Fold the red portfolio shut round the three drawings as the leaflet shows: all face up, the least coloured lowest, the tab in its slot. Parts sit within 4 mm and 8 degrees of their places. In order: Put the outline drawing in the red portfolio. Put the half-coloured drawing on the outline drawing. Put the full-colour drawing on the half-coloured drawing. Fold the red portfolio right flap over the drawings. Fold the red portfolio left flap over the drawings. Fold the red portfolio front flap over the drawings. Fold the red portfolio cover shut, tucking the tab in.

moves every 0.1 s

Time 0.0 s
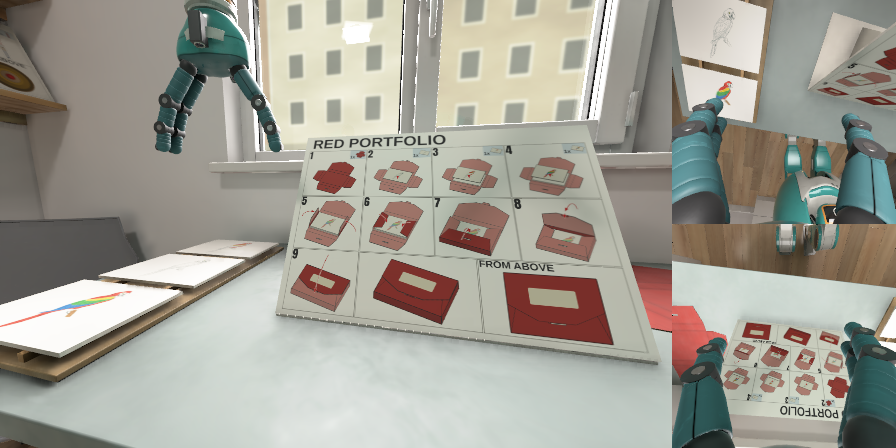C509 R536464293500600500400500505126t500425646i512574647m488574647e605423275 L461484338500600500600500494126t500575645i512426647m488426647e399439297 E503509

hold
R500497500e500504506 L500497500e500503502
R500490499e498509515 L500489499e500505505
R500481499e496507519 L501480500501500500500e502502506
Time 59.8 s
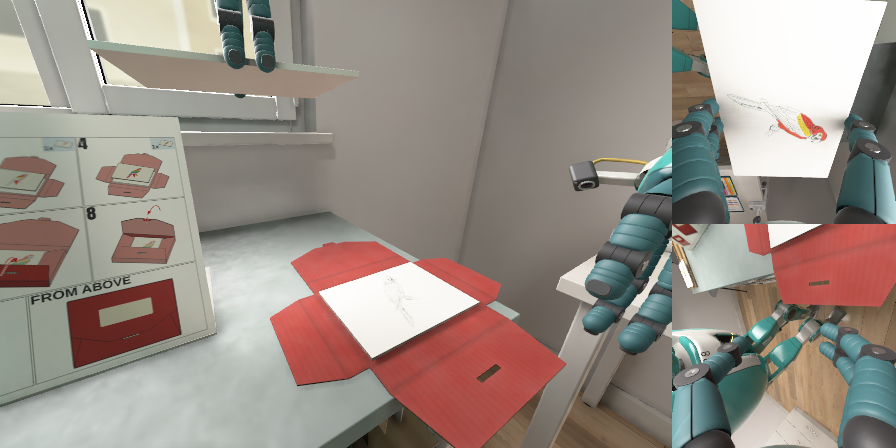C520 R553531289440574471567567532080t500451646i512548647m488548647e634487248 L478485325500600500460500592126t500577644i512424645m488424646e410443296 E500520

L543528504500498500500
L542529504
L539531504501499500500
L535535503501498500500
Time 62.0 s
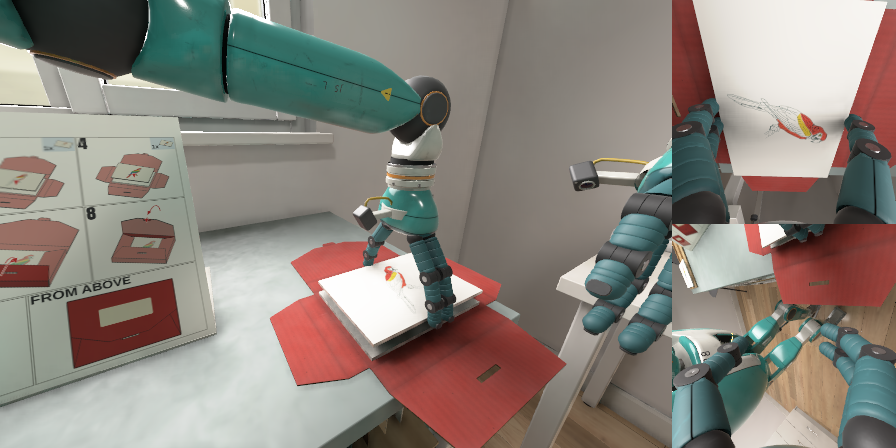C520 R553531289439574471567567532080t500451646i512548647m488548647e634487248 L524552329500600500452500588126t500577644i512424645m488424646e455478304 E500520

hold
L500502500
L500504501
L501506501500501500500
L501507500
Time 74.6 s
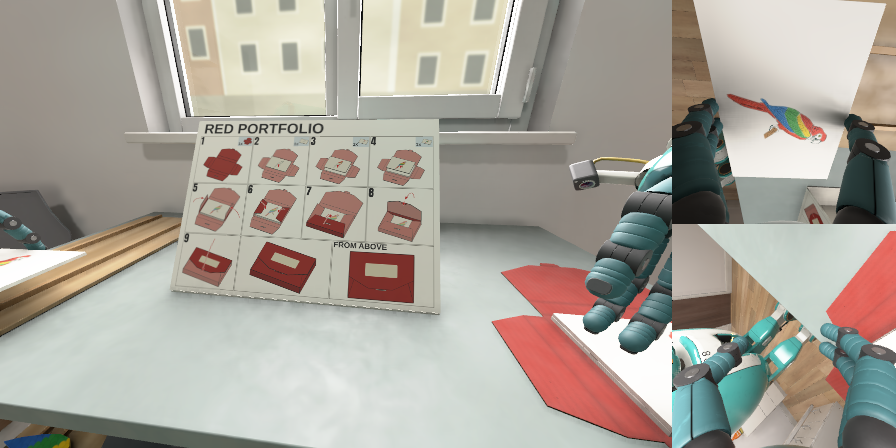C520 R553530289439574471567567532080t500451646i512548647m488548647e634487248 L375541323500600500510500599126t500577644i512423645m488424645e366456253 E500520

L543472486499492499500
L545472485500492500500
L546474485500492500500
L547477485499492499500
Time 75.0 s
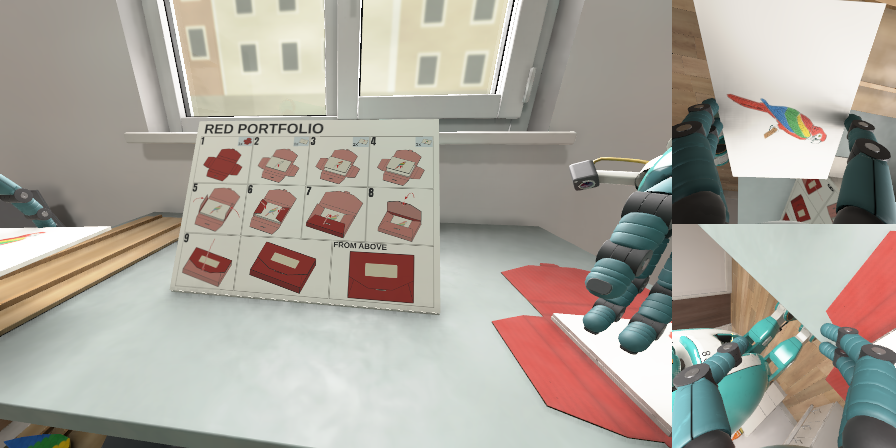C520 R553530289439574471567567532080t500451646i512548647m488548647e634487248 L394529317499600501498499600126t500577644i512423645m488424645e365452250 E500520

L549481487499492499500
L551485488499492499500
L552489489499491500500
L553491490499491500500t500491504m500509504e511500526
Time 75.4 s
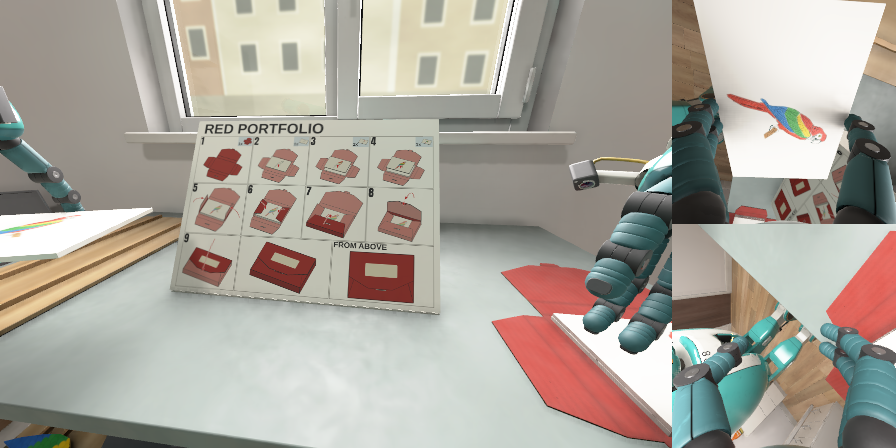C520 R553530289439574471567567532080t500451646i512548647m488548647e634487248 L416522312499600501485499599126t500577644i512423645m488424645e367452256 E500520

L554491490499492500500
L554490489499492499500
L553491489499492499500
L552491490499492500500
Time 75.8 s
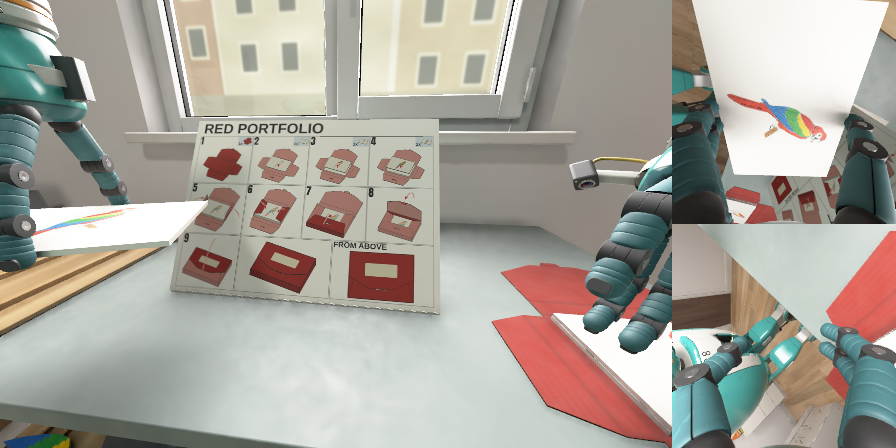C520 R553530289440574471567567532080t500451646i512548647m488548647e634487248 L440518307500600500473500596126t500577645i512424645m488424646e375453270 E500520

L547492491500492500500
L542494492500493500500
L530495494500495500500e521497521
L519497496500497500500
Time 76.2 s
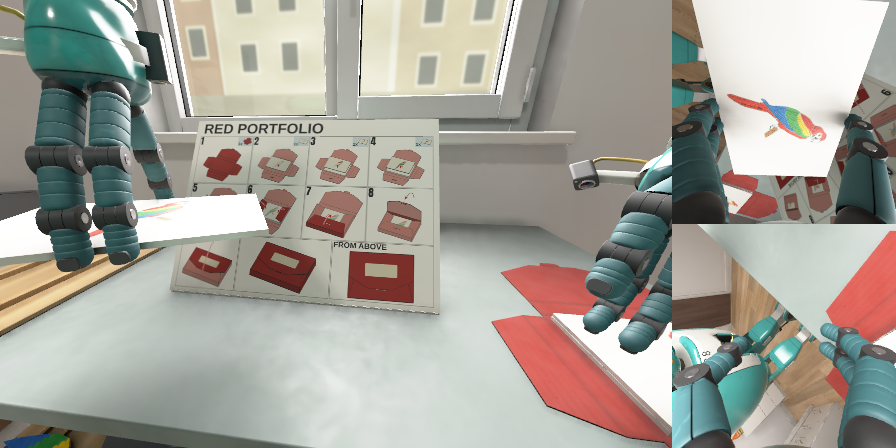C520 R553531289440574471567567532080t500451646i512548647m488548647e634487248 L458515304499600500464499593126t500577645i512424645m488424646e386453283 E500520

L509499498
hold
hold
hold
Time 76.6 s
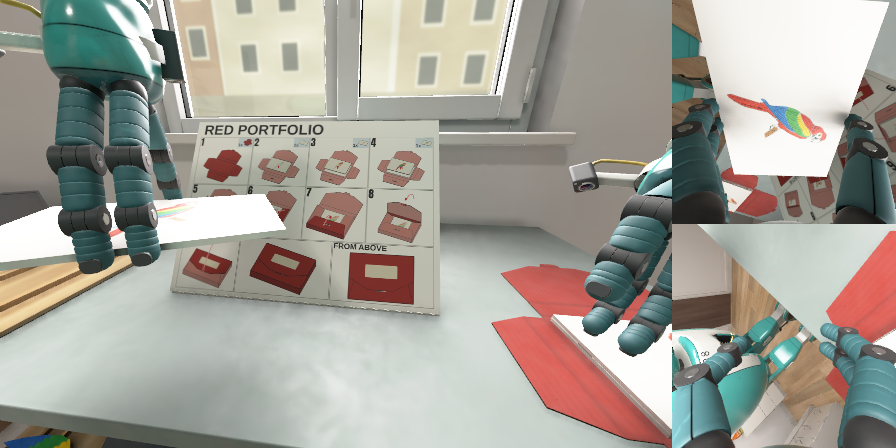C520 R553531289439574471567567532080t500451646i512548647m488548647e634487248 L460515303500600500463500593126t500577645i512424645m488424646e388453284 E500520

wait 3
B500499499
B501496495
B501492489
B501487484
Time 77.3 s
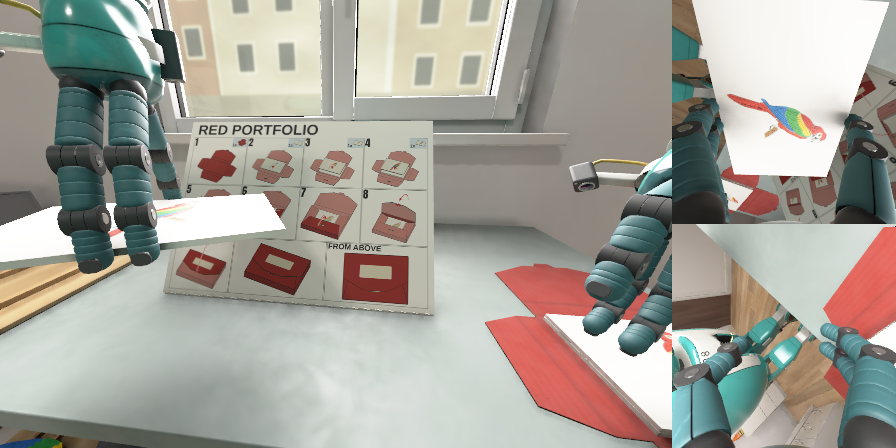C520 R553531289440574471567567532080t500451646i512548647m488548647e635487248 L460515303500600500463500593126t500577645i512424645m488424646e388453284 E500520

L502499500t500492503 B502483479
B502479474
B502476468
B503473465
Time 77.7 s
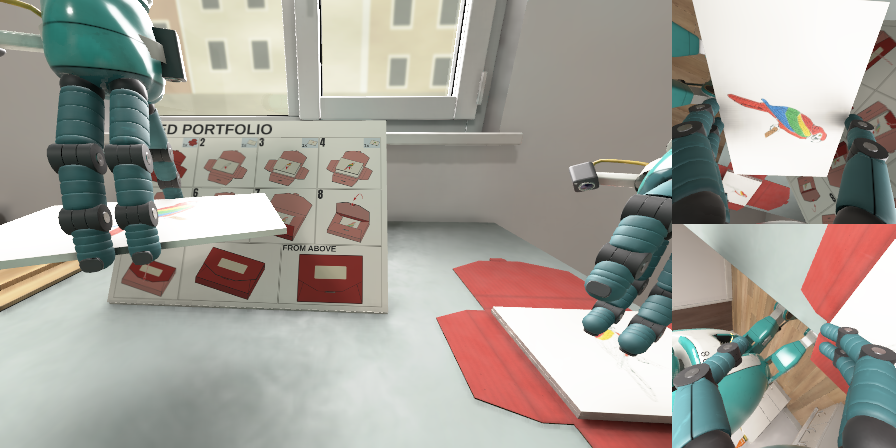C520 R553531289440574471567567532080t500451646i512548647m488548647e636487246 L460515303500600500463500593126t500577645i512424645m488424646e390453286 E500520

B503469461
B503467458
B503465455
B503464454
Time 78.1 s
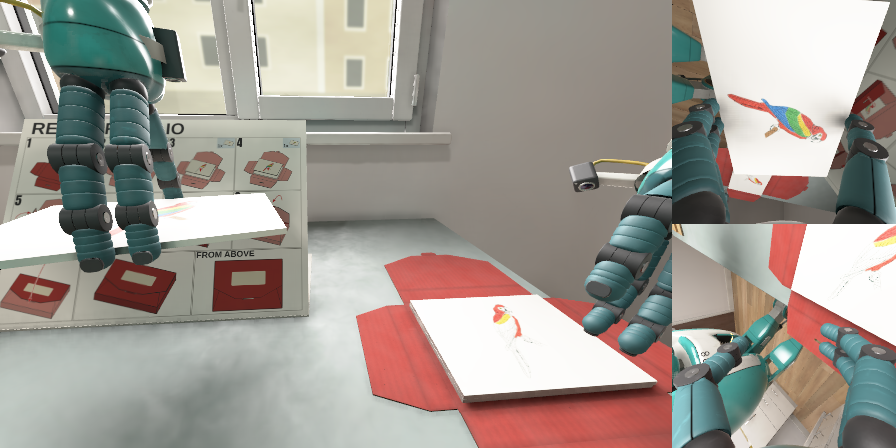C520 R553531289439574471567567532080t500451646i512548647m488548647e634487248 L460515303500600500463500593126t500578644i512424645m488424646e388453284 E500520

B503463453
B503462452
B503462452
B503462452
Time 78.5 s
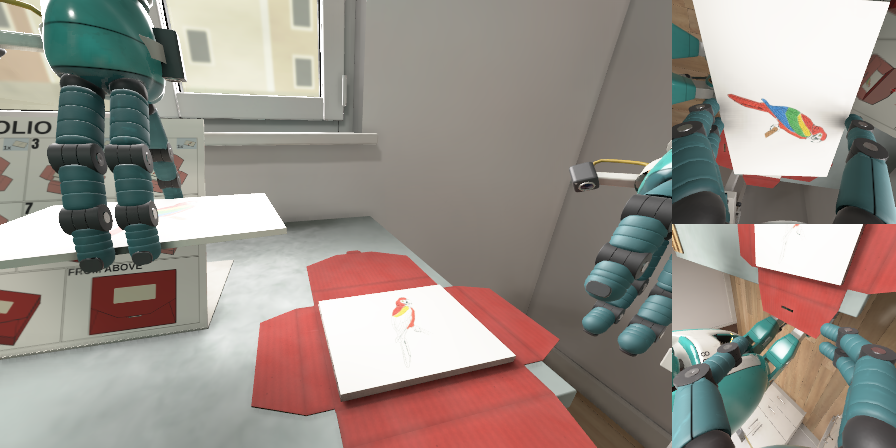C520 R553531289439574471567567532080t500451646i512548647m488548647e634487247 L460515303500600500463500593126t500578644i512424645m488424646e388453284 E500520

B503463453
B502466456
B502467458
B503470461
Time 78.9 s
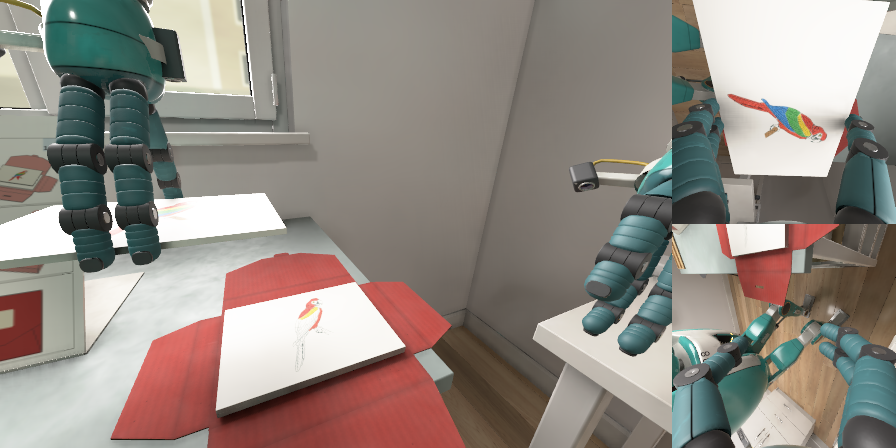C520 R553531289439574471567567532080t500451646i512548647m488548647e634487248 L460515303500600500463500593126t500578644i512424645m488424646e388453284 E500520

B503473465
B502476469
B502479474
B502483479
